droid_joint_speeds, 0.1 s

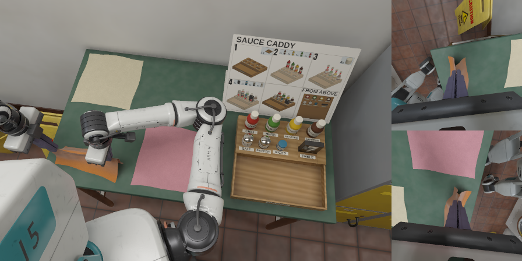R joints 84 31 -76 116 -93 95 25, 390 -61 929, 6 12 -99, -86 51 1, 2. L joints 99 29 -96 88 -75 85 -63, 487 102 930, -7 -12 -99, 86 -51 0, 2. Torso joints 323. Base. Camera 13 -212 1838, 36 -15 -92, -36 -93 1

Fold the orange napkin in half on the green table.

[0.10, -0.01, 0.10, 0.19, 0.16, 0.10, 0.22, 0.96, 0.11, 0.11, 0.07, 0.27, 0.07, 0.07, 0.18, 1.00, 0.000, 0.000, 0.000, 0.00]
